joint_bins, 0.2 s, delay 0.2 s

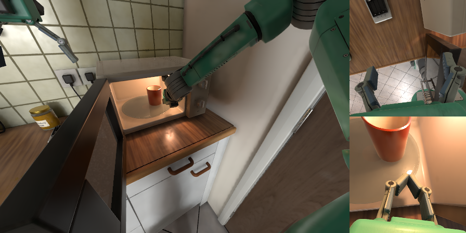R joints 141 19 29 112 -119 -42 113, 624 -239 41, 75 -12 -65, -16 -99 0, 0. L joints 152 -7 18 60 -2 -91 19, 539 122 260, 0 0 -100, 0 -100 0, 116. Torso joints 241. Camera 124 -40 312, 75 -36 -55, -43 -90 0

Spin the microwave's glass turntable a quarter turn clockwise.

119 125 128 117 126 131 127 0 128 128 128 129 128 128 128 255 128
